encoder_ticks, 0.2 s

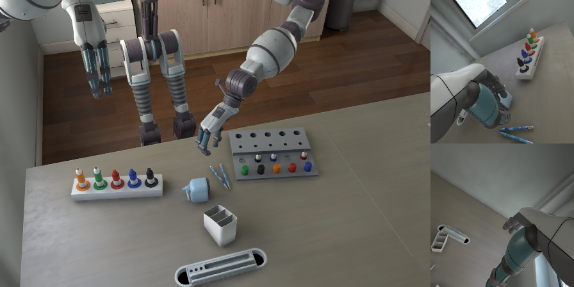R joints 100 55 -58 100 -115 96 -134, 731 -338 1367, 0 0 -100, 99 -17 0, 119, tips 21 -14 152, 30 130 154, 6 130 155. L joints 85 41 -99 104 66 -30 6, 634 -10 896, 8 -10 -99, -42 90 -13, 32, tips 22 -32 154, 34 -85 154, 9 -84 155. Torso joints 543. Camera 1579 -429 1932, -64 30 -70, 41 91 1
3191,2678,1393,3189,738,3142,521,119,21,-14,152,30,130,154,6,130,155,3016,2516,925,3235,2794,1706,2112,32,22,-32,154,34,-85,154,9,-84,155,543

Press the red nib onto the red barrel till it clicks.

3191,2678,1393,3189,737,3142,521,119,21,-14,152,30,130,154,6,130,155,3031,2562,904,3210,2928,1730,1965,32,22,-32,154,34,-84,154,9,-85,154,543
